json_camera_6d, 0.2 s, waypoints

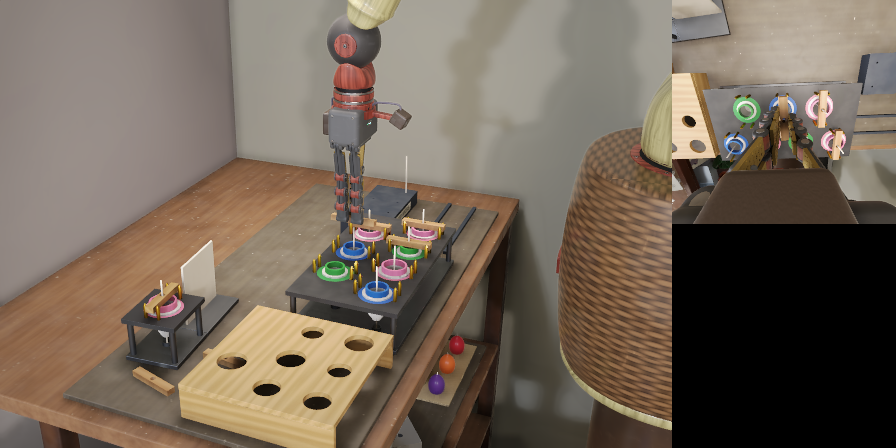R 28 -25 1330, 0 91 42, 39 -38 84, 13. Base. Camera 687, 0 -91 -41
{"arm": {"position": [0.028, -0.025, 1.330], "rotation": [-0.922, -0.160, 0.354, 0.388, -0.383, 0.838], "gripper": 0.013}, "base": [0.000, 0.000, 0.000]}

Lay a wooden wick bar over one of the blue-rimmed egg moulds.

{"arm": {"position": [0.029, -0.011, 1.334], "rotation": [-0.922, -0.158, 0.355, 0.388, -0.380, 0.840], "gripper": 0.008}, "base": [0.000, 0.000, 0.000]}
